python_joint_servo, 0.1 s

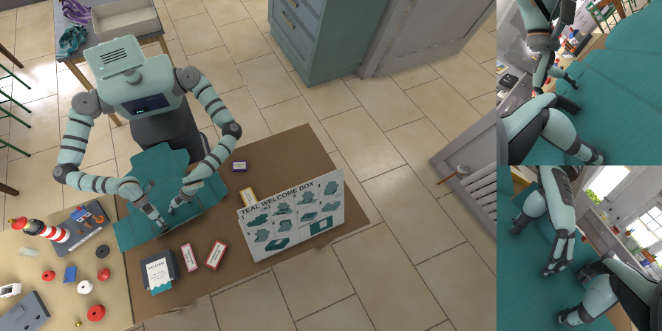R joints 78 47 -61 98 60 -71 72, 627 -68 802, 13 5 -99, 92 37 14, 57, tips 13 4 105, 18 74 105, 3 74 105. L joints 79 40 -55 81 106 -70 -7, 595 26 794, 2 -2 -100, -25 97 -2, 75, tips 12 4 105, 17 -83 106, 3 -85 105. Torso joints 135. Base. Camera 1029 251 1878, -44 10 -89, 29 96 -4
right.servo_j([1.358, 0.820, -1.071, 1.715, 1.055, -1.236, 1.252])
right.gripper.move(0.057)
right.move_thumb(0.013, 0.004, 0.105)
right.move_index(0.018, 0.074, 0.105)
right.move_middle(0.003, 0.074, 0.105)
left.servo_j([1.372, 0.697, -0.962, 1.417, 1.845, -1.216, -0.126])
left.gripper.move(0.075)
left.move_thumb(0.012, 0.004, 0.105)
left.move_index(0.017, -0.083, 0.106)
left.move_middle(0.003, -0.085, 0.105)
torso.move(0.135)
base.move(0.000, 0.000, 0.000)

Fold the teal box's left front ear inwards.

right.servo_j([1.362, 0.818, -1.071, 1.708, 1.059, -1.234, 1.247])
right.gripper.move(0.058)
right.move_middle(0.003, 0.076, 0.106)
left.servo_j([1.356, 0.689, -0.964, 1.400, 1.840, -1.208, -0.150])
left.gripper.move(0.078)
left.move_thumb(0.012, 0.007, 0.104)
left.move_middle(0.003, -0.086, 0.106)
torso.move(0.134)
